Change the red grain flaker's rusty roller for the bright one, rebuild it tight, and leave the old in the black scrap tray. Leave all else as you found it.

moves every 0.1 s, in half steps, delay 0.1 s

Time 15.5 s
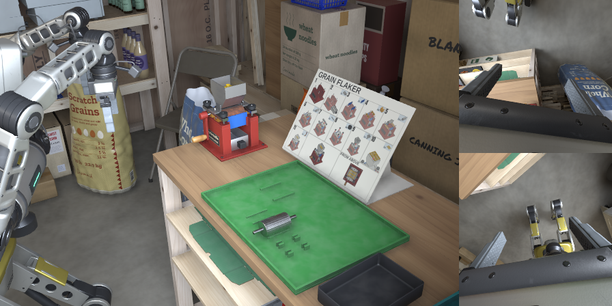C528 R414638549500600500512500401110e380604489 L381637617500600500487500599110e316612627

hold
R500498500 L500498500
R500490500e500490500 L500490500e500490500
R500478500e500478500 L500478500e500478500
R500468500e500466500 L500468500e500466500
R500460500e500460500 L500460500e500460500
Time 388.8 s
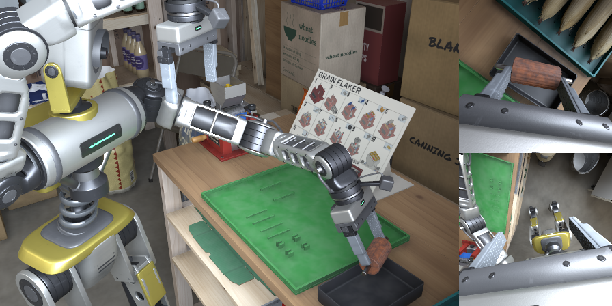C528 R479583457500600500446500416110e414550433 L568677449540588473443500418078e511644526

hold
hold
hold
hold
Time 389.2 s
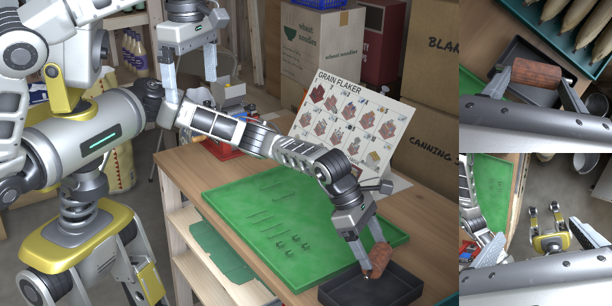C528 R479583457500600500446500416110e414550433 L569678449541587472444500417078e511645526

hold
hold
L498492502
hold
L498492500
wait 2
L498502500
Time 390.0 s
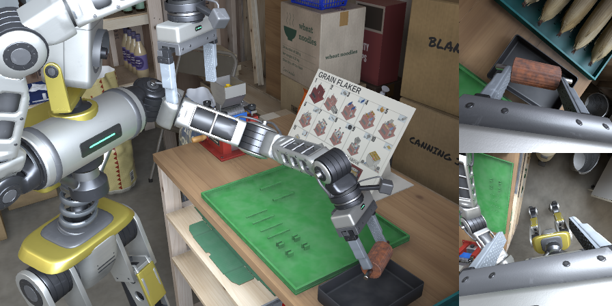C528 R479583457500600500446500416110e414550433 L569678449541587472444500417078e511645526

L498514502
L498534502
L500548502
L500554500
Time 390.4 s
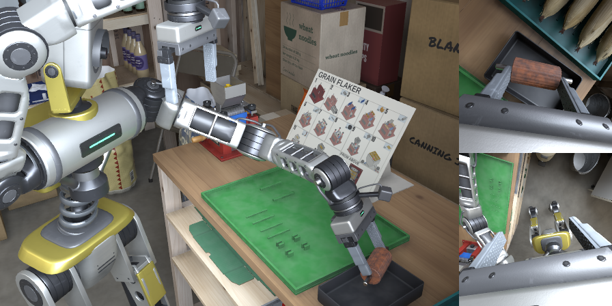C528 R479583457500600500446500416110e414550433 L569684449541587472444500417078e510646526

L498552500
L498542500
L498532500
L500518500
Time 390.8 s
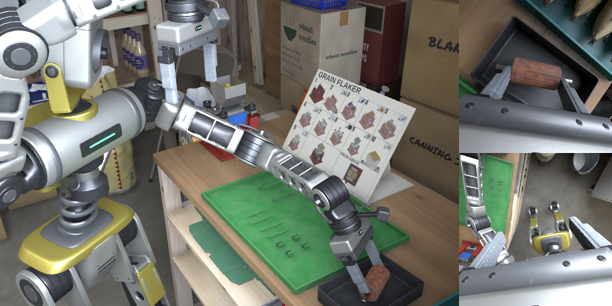C528 R479583457500600500446500416110e414550433 L569696449541587472444500417078e508651526

L498510500
L498500500
hold
hold
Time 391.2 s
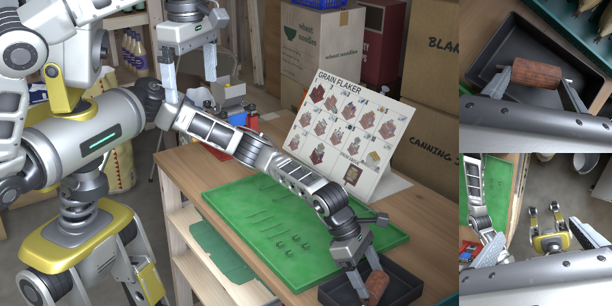C528 R479583457500600500446500416110e414550433 L569698449541587472444500417078e508652525

hold
L500500500500500500518
hold
hold
hold
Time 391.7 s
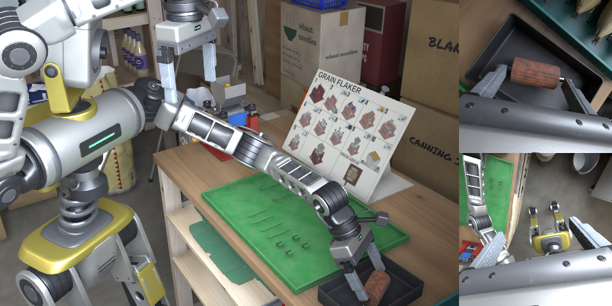C528 R478583457500600500446500416110e414550433 L569698449542586472444500417096e508652525

L497498505
L495484505500500502500
L491464506503500504500
L487440508505500507500
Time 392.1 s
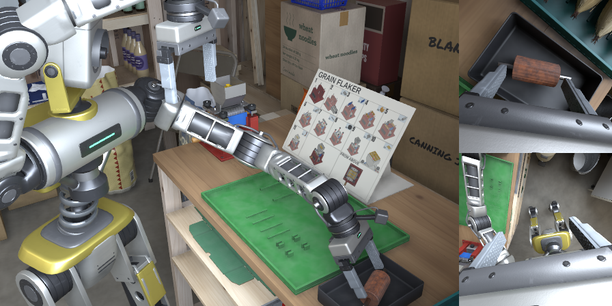C528 R478583457500600500446500416110e414550433 L568696450541587472444500417096e508652526

L478418514506500509500
L465402524508500511500
L449402535509500515500
L432410544509500515500
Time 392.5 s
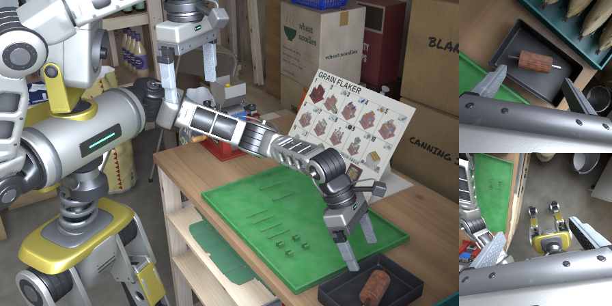C528 R478583457500600500446500416110e414550433 L562678454535591476444500417096e511645529

L425422551511500514500e507484531
L424430553510500512500e507484529
L429440546508500511500e510470533
L441452538506500511500e512454535
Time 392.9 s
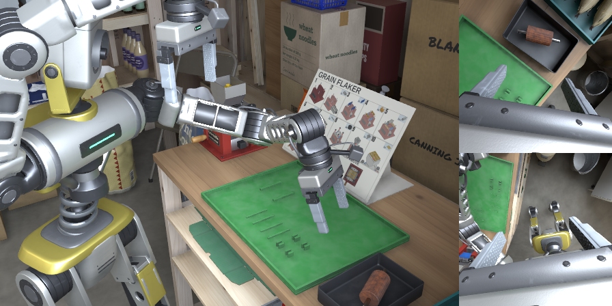C528 R478583457500600500446500416110e414550433 L547661464527595482444500417096e513641535

L458466529506500509500e509458529
L473478521e505472517
L484488511503500504500e503482508
hold
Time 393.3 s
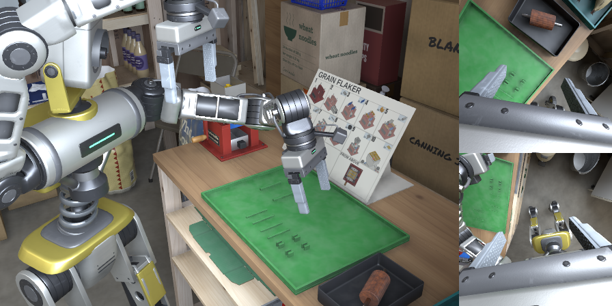C528 R478583457500600500446500416110e414550433 L539654470523596485444500417096e515633542

hold
hold
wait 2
L500502500
hold
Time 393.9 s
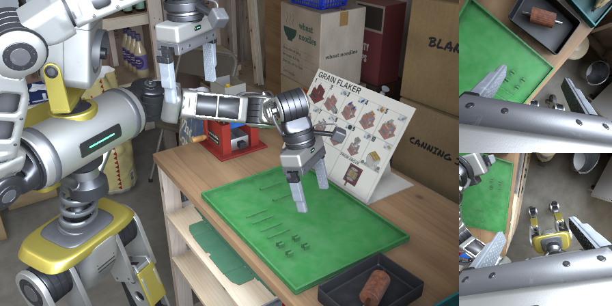C528 R478583457500600500446500416110e414550433 L539654470522597486444500417096e515632542

L500502500
hold
hold
hold
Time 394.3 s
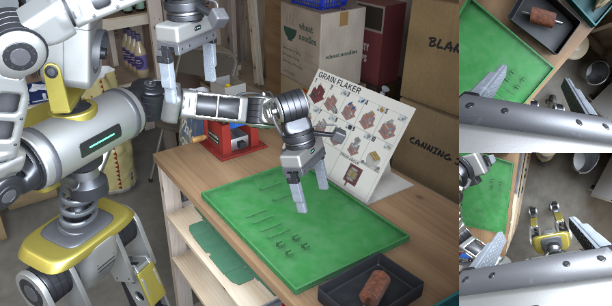C528 R478583457500600500446500416110e414550433 L539655470522597485444500417096e515632542

hold
hold
hold
hold
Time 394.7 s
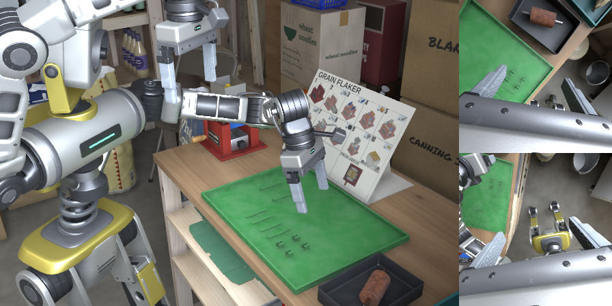C528 R478583457500600500446500416110e414550433 L539655470522597485444500417096e515632542

done
